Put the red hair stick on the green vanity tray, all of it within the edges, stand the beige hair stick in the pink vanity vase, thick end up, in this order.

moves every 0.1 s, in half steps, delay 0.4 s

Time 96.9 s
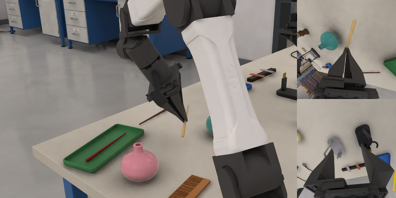C520 R618574512501600497414499448075 L517587447556581517417554514004

L495476479490464478500
L495476479490464478500
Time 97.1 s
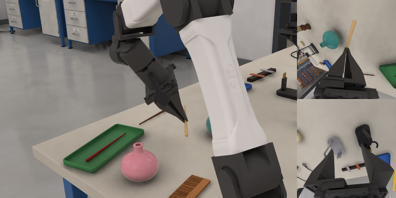C520 R618574512501600497414499448075 L516586445559578520420560502004

L496474481489464476500
L495474482489464476500
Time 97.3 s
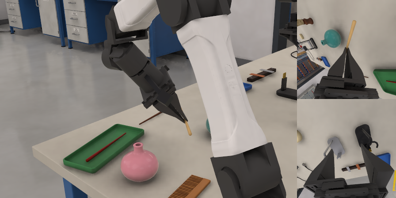C520 R618574512501600497414499448075 L516585442562575524425565489004

L495472482487464477500
L495472482487464477500
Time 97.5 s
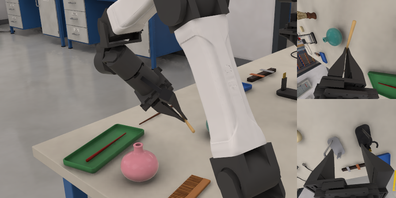C520 R618574512501600497414499448075 L515583440564571528432570479004

L495470482487464475500
L495468482487464475500
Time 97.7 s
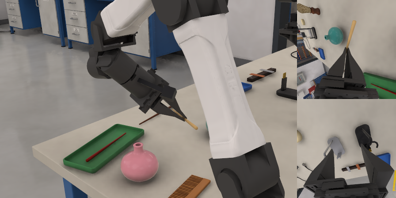C520 R618574512501600497414499448075 L515582439566568532440573469004

L493466483487464475500
L494466485487464475500
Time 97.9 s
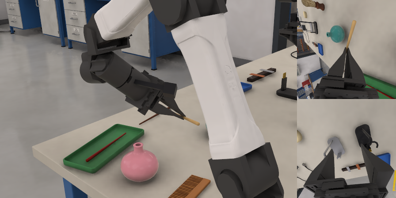C520 R618574512501600497414499448075 L514581437567566535446575462004

L494466485488464472500
L495468482488466472500
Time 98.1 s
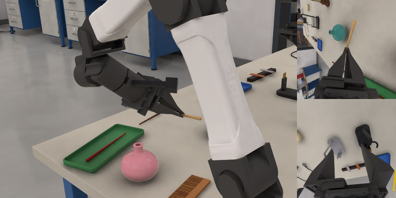C520 R618574512501600497414499448075 L513578436567562541459577451004

L493468483488466472500
L493466483490466471500
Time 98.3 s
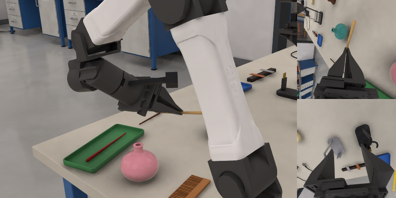C520 R618574512501600497414499448075 L512576434567559545471577443004

L493466483490466471500
L491468484490466471500
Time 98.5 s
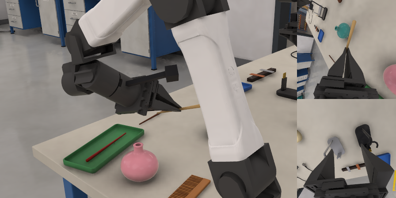C520 R618574512501600497414499448075 L511574433566556549480577439004

L490470485490466471500
L489470484491466470500
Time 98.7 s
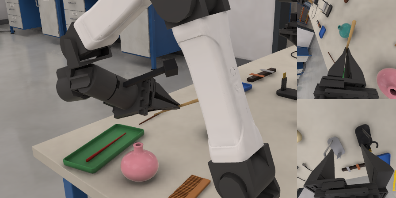C520 R618574512501600497414499448075 L510571431565552555496574433004

L488470482491466470500
L488472482491466470500
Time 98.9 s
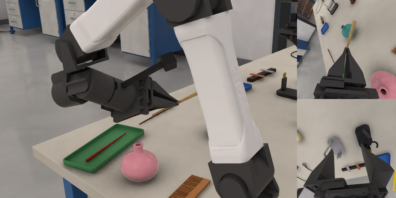C520 R618574512501600497414499448075 L510569430564549558507572431004

L486474483491468470500
L485476481493468468500
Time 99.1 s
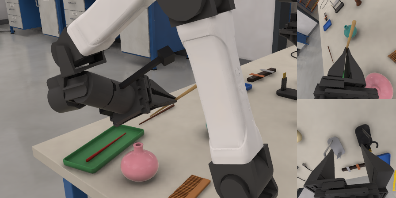C520 R618574512501600497414499448075 L508567429561546564523567430004

L482476481493468468500
L484476480493466468500
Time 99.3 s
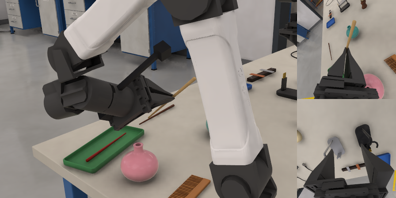C520 R618574512501600497414499448075 L507565427558542569536562431004

L482478481493466468500
L482480481493468468500
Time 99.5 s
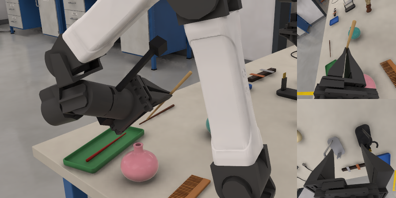C520 R618574512501600497414499448075 L506563426556540572546558432004

L478484481491468470500
L476486483492468471500
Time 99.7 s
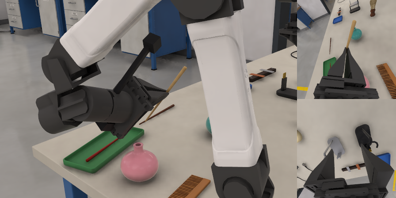C520 R618574512501600497414499448075 L504562424552537577557551436004

L476488480492468471500
L477490477494468470500
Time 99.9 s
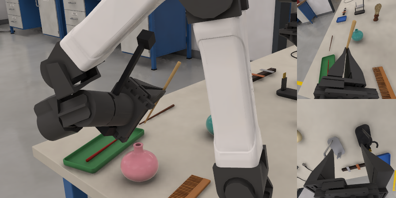C520 R618574512501600497414499448075 L502560422548535581568543441004

L477492477495468472500
L479492476496470473500
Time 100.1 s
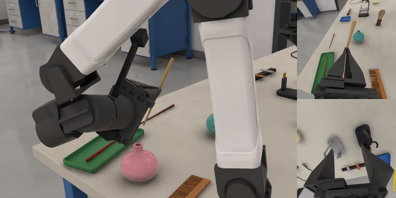C520 R618574512501600497414499448075 L500559420543533584577534447004

L481492479497474478500
L483494483496478481500
